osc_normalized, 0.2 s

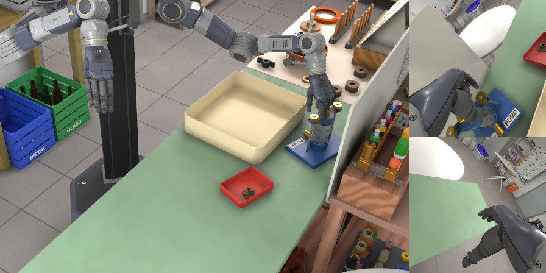R 573 -55 394, 0 0 -100, 100 0 0, 96, tips 15 -12 123, 21 106 124, 4 106 125, -13 107 122, -28 104 102. L 477 627 182, 0 -1 -100, -99 -16 0, 31, tips 16 -15 125, 14 -80 126, 7 -43 69, -10 -40 60, -22 -40 55. Base. Camera 1816 -82 1268, -75 19 -64, 21 98 5

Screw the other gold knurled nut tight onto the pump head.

[0.000, 0.000, 0.000, 0.000, 0.000, 0.000, -1.00, 0.000, 0.000, 0.000, 0.000, 0.000, 0.000, 0.000, 0.000, 0.000, 0.000, 0.000, 0.000, 0.000, 0.000, 0.000, -0.048, -0.065, 0.144, 0.000, 0.000, 0.000, 0.32, 0.000, 0.000, 0.000, 0.006, 0.005, 0.001, -0.006, -0.004, 0.018, 0.000, 0.000, 0.014, 0.003, 0.011, 0.017, 0.000, 0.000, 0.000]
